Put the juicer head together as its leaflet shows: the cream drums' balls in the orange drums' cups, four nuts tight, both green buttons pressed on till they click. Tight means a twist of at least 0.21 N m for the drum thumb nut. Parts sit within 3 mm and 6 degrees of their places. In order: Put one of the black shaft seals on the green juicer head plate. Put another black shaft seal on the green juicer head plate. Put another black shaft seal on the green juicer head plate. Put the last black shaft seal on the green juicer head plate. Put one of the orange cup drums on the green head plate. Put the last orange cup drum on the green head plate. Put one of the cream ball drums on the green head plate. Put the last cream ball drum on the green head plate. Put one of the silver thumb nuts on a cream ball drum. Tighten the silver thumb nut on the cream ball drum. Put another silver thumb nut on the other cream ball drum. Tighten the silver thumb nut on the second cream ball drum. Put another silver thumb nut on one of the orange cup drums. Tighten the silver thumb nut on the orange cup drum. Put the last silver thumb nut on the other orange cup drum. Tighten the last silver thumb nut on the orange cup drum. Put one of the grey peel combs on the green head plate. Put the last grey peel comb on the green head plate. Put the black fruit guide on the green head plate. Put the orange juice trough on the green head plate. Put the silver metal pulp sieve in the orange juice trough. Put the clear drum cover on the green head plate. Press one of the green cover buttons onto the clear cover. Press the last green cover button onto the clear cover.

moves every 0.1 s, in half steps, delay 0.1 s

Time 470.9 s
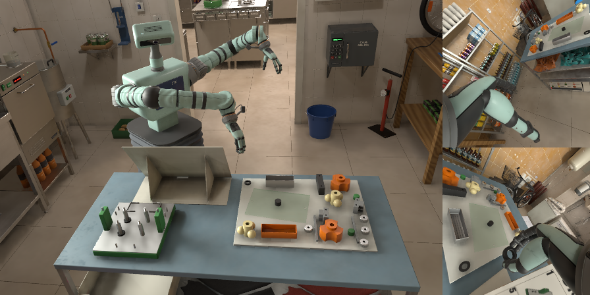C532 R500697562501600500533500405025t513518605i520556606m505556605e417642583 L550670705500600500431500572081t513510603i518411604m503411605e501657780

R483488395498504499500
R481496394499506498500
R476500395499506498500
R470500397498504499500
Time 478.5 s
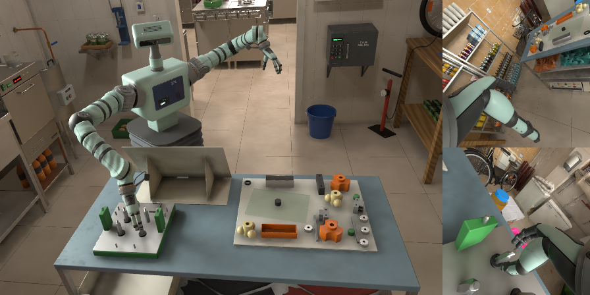C532 R402725496504600500522499402040t513513605i520566606m505566605e345655567 L550670705500600500431500572081t513510603i518411604m503411605e501657780

R501390502500494500500
R505392504502492501500
R525398507502492501500
R548410514500492500500
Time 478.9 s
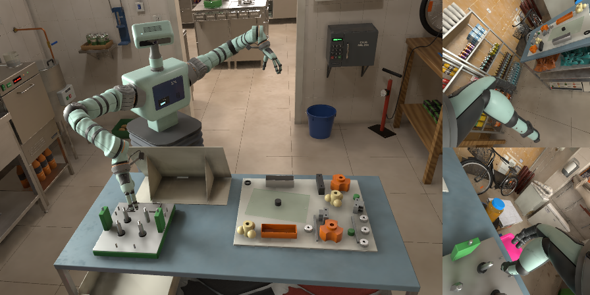C532 R403702496504600501525500403040t513513605i520566606m505566605e341647569 L550670705500600500431500572081t513510603i518411604m503411605e501657780

R571436521499492502500
R591458524499494502500
R600478527500494500500
R602490530500492500500e570490487
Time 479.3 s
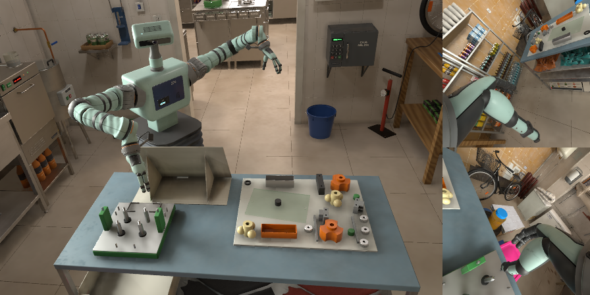C532 R418687501503600501531500405040t513513605i520566606m505566605e350643568 L550670705500600500431500572081t513510603i518411604m503411605e501657780

R602492530500492500500
R602492530498492499500
R602496530498492499500
R602494530500492500500
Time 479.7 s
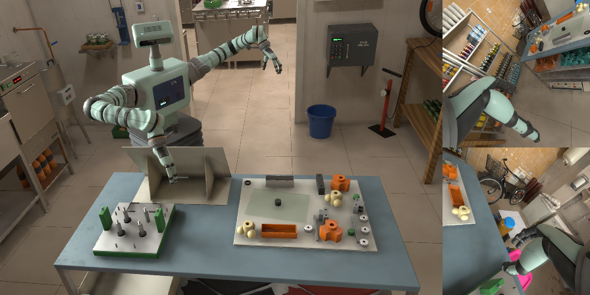C532 R441686507502600501536500407040t513513605i520566606m505566605e366641565 L550670705500600500431500572081t513510603i518411604m503411605e501657780

R602494530500492500500
R600494529498492499500
R600494529498492499500
R600494529498492499500
